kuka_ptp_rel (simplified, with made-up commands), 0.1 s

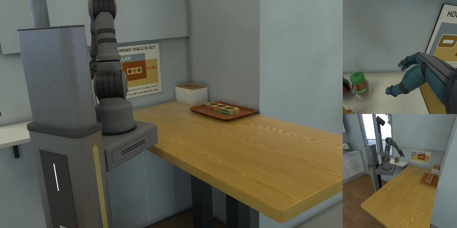R joints -35 8 16 129 -70 -21 102, 263 410 140, -36 53 -76, 78 62 6, 60, tips 13 3 105, 18 76 106, 3 76 105. Torso joints 495. Base. Camera -800 -792 414, 81 52 -26, 53 -85 -6

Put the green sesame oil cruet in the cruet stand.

PTP_REL {A1 -0.05, A2 1.80, A3 0.70, A4 -1.20, A5 -1.59, A6 -1.63, A7 2.13}
GRIP(60.1)
